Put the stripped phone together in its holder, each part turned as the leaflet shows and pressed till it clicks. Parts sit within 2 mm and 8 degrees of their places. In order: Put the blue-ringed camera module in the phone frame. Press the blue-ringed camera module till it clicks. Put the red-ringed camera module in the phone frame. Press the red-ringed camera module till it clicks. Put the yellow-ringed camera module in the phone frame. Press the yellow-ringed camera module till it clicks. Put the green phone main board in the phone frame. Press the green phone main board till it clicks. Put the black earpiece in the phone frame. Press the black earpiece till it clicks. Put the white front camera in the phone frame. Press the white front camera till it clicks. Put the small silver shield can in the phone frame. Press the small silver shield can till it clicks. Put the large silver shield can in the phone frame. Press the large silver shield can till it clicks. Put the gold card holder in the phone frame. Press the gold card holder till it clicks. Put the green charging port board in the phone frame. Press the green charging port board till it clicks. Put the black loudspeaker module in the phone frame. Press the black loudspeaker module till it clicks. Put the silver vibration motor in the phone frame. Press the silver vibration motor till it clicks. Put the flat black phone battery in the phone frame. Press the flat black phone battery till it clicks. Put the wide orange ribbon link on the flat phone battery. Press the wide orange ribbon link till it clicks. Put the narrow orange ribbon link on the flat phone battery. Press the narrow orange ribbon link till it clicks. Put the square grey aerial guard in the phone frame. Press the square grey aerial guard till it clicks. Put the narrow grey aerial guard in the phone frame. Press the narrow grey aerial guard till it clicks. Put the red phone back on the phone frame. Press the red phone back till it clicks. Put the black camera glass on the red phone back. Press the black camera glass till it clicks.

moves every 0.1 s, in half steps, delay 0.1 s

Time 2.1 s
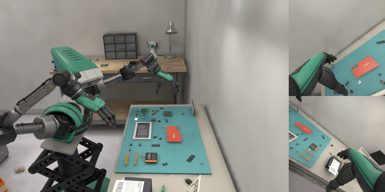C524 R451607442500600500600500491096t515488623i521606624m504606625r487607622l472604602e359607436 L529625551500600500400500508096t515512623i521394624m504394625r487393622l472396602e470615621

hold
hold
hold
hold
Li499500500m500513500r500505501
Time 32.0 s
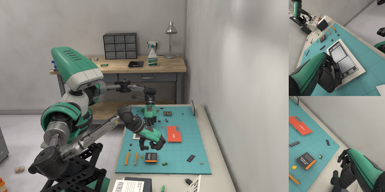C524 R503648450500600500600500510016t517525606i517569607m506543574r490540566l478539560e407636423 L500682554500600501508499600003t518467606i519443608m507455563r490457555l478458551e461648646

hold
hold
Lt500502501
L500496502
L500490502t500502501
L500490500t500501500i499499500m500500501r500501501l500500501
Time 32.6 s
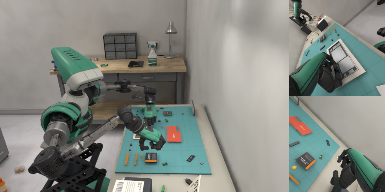C524 R503648450500600500600500510016t517525606i517569607m506543574r490540566l478539560e407636422 L500681554500600501508499600007t518470607i518441608m507455563r490457555l478458551e461648646

Lt500498500i499498500m500501505r500502504l500502504
Lt500497499m500502507l500501503
Li500500499m500502508r500502506l500501504
Li500502499m499500507r500502506l501502505
L498498500498500500500t500495500i501506499r500501506l501501505
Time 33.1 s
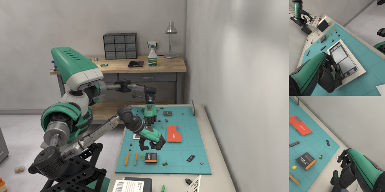C524 R503648450500600500600500510016t517525606i517569607m506543574r490540566l478539560e407636423 L500680554500600501508499600005t518468606i518439608m507457571r490460562l478460555e461648646

L499498502496500501500i501505500
L501500504494500499500i501505500m500500501
L501500504494500499500t500498500i500505500
L500500502494500501500i500505500
L500500502494500501500t500498500
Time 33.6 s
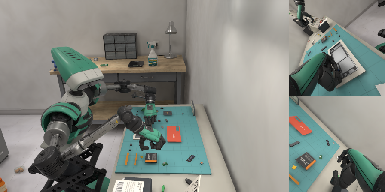C524 R503648450500600500600500510016t517525606i517569607m506543574r490540566l478539560e407636423 L500680554500600496508504600000t518463606i519447608m506457574r490460566l479461559e460649648

L501500504494500501500t500497500
L501500504494500501500t500496500
Lt500495500
Lt500499499i500503499
L500504500t501498498i501504498m500500497r500500498l500500498
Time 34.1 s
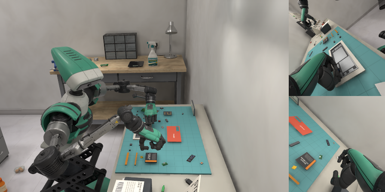C524 R503648450500600500600500510016t517525606i517569607m506543574r490540566l478539560e407636423 L500680555499600492508508599000t517459607i519448609m506457574r490460566l479461559e459650649

L500508500r500500497
L500510500m500500497r500500497l501500497
L499514502t500497498i500503498m500500497r500499498
L499518502500500500500t501494497i501505497m500500497r500500497l500499498
L499522502i501506497m500500497r500500497l500500498
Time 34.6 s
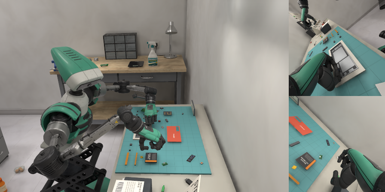C524 R503648450500600500600500510016t517525606i517569607m506543574r490540566l478539560e407636422 L500681555499600491508509599000t518460605i519449606m506457570r490460563l479460556e458650649

L499524502t501494498i501506498m500500497r500500497l500500498
L499528502m500500497r500500497l500499498
L499530504m500500497l500499498
L502500500500500500500m500500497r500499498l500499498
L502500500m500499498l500499498
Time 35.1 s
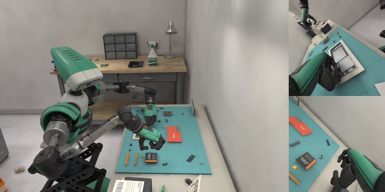C524 R502648450500600500600500510016t517525606i517569607m506543574r490540566l478539560e407636422 L500682555500600491508509599000t518460604i520449606m506456565r491460558l478459553e458651649

L500502500500500500500r499499499
L499504502m500499499r499499499
hold
Lr500499499
L499502502r500498499
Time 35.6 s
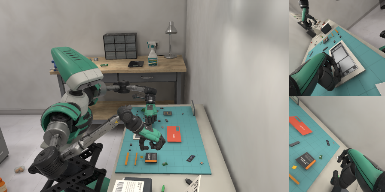C524 R503648450500600500600500510016t517525606i517569607m506543574r490540566l478539560e407636422 L500681554499600491508509599000t518460606i520450607m506455563r490458557l478458551e458651649

L499490502502502501500
L498480500
R500500500 L500482498
hold
hold
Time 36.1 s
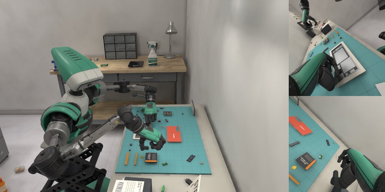C524 R503648450500600500600500510016t517525606i517569607m506543574r490540566l478539560e407636423 L500678555499600492508508599000t518460606i520450607m506455563r490457556l478458551e459650649

L500498502
L510492508502498500500t500496498i500503498m500500501r500501501l500500501
L523486517t500503500i499495500m500501505r500502503
L540486530504498499500t500511501i498486501m500501505r500501505l501502504
L555490542508498498500t500512501i498485500m500501509r500502508l501503507
L560498543510496498500t500510502m500500506
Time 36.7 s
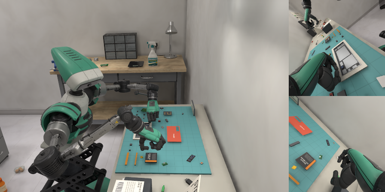C524 R503648450500600500600500510016t517525606i517569607m506543574r490540566l478539560e407636423 L507676560499600494507506600003t518466606i518440608m506456568r490459560l478460554e460648648

L555502540508496500500t500504500m500500505r500501505
L543506533506498501500r500500502l500500502e508488492
L530508524504498499500
L517510512
L507510504
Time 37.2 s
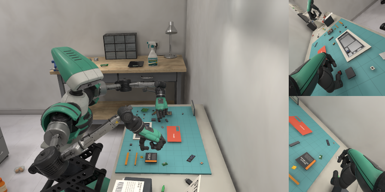C524 R503649450500600500600500510016t517525606i517569607m506543574r490540566l478539560e407636423 L519677569499600500504500600013t518473607i517433607m506457574r490460566l478461560e462646646

L502506501502500500500
L500502500
hold
hold
hold
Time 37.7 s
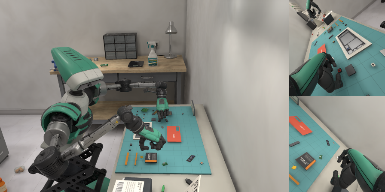C524 R503649450500600500600500510016t517525606i517569607m506543574r490540566l478539560e407636423 L519679569500600501504499600013t518473607i517433607m506457574r490460566l478461560e462647645

L499508496
L498518492
L499518494
L500512498
L498508500
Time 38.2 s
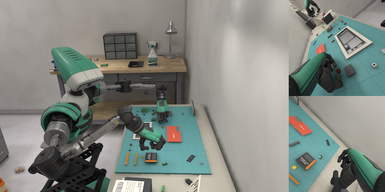C524 R503649450500600500600500510016t517525606i517569607m506543574r490540566l478539560e407636423 L519682568500600501504499600013t518473607i517433607m506457574r490460566l478461560e462648645

L498506500
hold
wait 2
L500498500t500495500i501504501
hold
Li500505500
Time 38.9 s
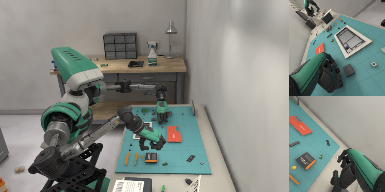C524 R503649450500600500600500510016t517525606i517569607m506543574r490540566l478539560e407636423 L519683568500600501504499600009t518470607i518435608m506457574r490460566l478461560e462648645

Li500505500
Lt500499500i500505500
Lt500498500i501505500
Lt500497500i500501500
Lt500500499i500502499
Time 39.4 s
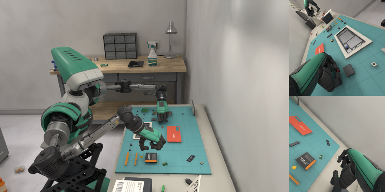C524 R503649450500600500600500510016t517525606i517569607m506543574r490540566l478539560e407636423 L519683568500600501504499600003t518467607i518441609m506457574r490460566l478461560e462648645

Lt501498497i501504497m500500498r500500498l501499498
Lt500498498m500500497r500500497l501500497
Lt500496498i501505498m500500497r500500497l501500497
Lt500496498m500500497r500500497l500500498
Lt500495498i501506497m500500497r500500497l500500498
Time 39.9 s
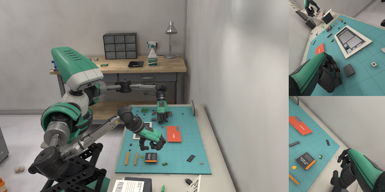C524 R503649450500600500600500510016t517525606i517569607m506543574r490540566l478539560e407636423 L519683568500600501504499600003t518467606i519441608m506457570r490460563l479461556e462648645

Li501507497m500500497r500500497l500500498
hold
L500496500t500494497i501507496m500500497r500499497l501499498
L500492500
L496480499m500500497r500499497l500499498
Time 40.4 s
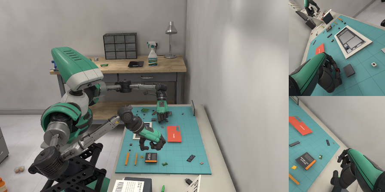C524 R503649450500600500600500510016t517525606i517569607m506543574r490540566l478539560e407636423 L519682568500600501504499600003t518467607i518441608m506456566r490459559l479460553e462648645

L488470495
L472468486500502500500
L451474475m500499499r499499499l500499499
L439484467
L437496468e489496515
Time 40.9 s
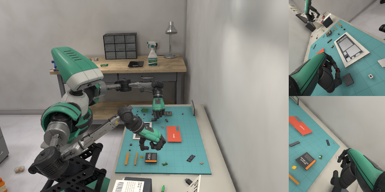C524 R503649450500600500600500510016t517525606i517569607m506543574r490540566l478539560e407636423 L510675563500600501505499600003t518467607i518441608m506456563r490458556l478459551e461647647

L446506472m500499499r500499499
L460512479
L476516487500502500500
L490514494
L498508499
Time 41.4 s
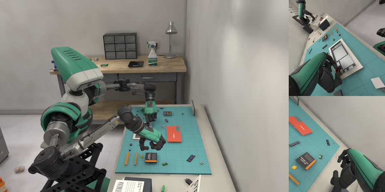C524 R503649450500600500600500510016t517525606i517569607m506543574r490540566l478539560e407636423 L500678558500600501506499600004t518467607i518441608m506455562r490458556l478458551e459647649

L498504500
hold
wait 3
L500500500
L500504502498504500500
L499508502498506500500
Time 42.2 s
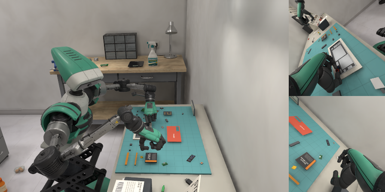C524 R503649450500600500600500510016t517525606i517569607m506543574r490540566l478539560e407636423 L500679558500600501506499600004t518467607i518441608m506455562r490458556l478458551e459648649

L498508500
L500506500
hold
hold
Lt500496498i501505497
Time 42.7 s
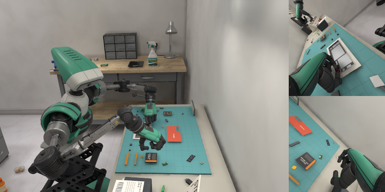C524 R503649450500600500600500510016t517525606i517569607m506543574r490540566l478539560e407636423 L500681558500600500509500600004t518467607i518441608m506455562r490458556l478458551e459649649

Lt500499499i500502499
Lt500501500i500499500
Lt500502500
Lt500503500i500497500
hold
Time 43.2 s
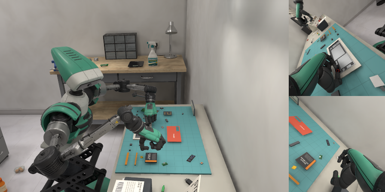C524 R503649450500600500600500510016t517525606i517569607m506543574r490540566l478539560e407636423 L500681558500600500509500600006t518468607i518441608m506455562r490458556l478458551e459649649

Lt500501500
Lt500499500
hold
L500498500
L500496500
Li500498500m500501502r500501502l500501502
Li500499500m500502507r500501504
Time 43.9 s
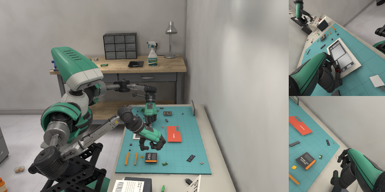C524 R503649450500600500600500510016t517525606i517569607m506543574r490540566l478539560e407636423 L500680558500600500509500600007t518469607i518438608m506455563r490458556l478459551e459648649

L498498500m500502507l501502505
Lm500501507r500501506l501501503
Lt500497500i500503500m500500506r500501507l501501506
Lt500495500i500505500
L500500500498500500500i500505500
